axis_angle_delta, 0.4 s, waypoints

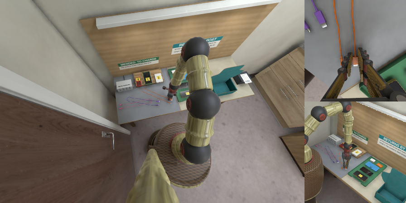R 487 82 20, 0 0 -100, 96 -29 0, 14. Base. Camera 35 201 1055, 35 5 -93, 14 -99 0

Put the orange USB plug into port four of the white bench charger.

position: -0.3 4.0 5.6; rotation: 0.00 0.00 1.00 6.4; gripper: 0.0
base: 0.0 0.0 0.0
